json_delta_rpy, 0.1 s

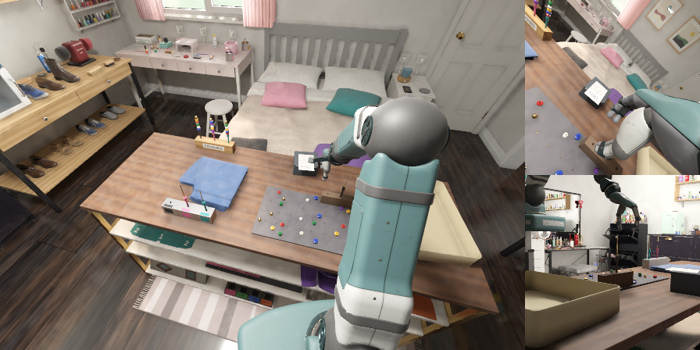R 586 -164 1045, 0 0 -100, 95 -31 0, 48, tips 15 15 124, 24 78 125, 7 78 126. Base. Head -8 47. Camera -7 162 1677, 69 -10 -72, -14 -99 0

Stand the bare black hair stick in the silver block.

{"arm": {"position": {"x": -0.9, "y": -22.4, "z": -0.7}, "rotation": {"roll": 0.0, "pitch": -0.1, "yaw": -2.0}}}
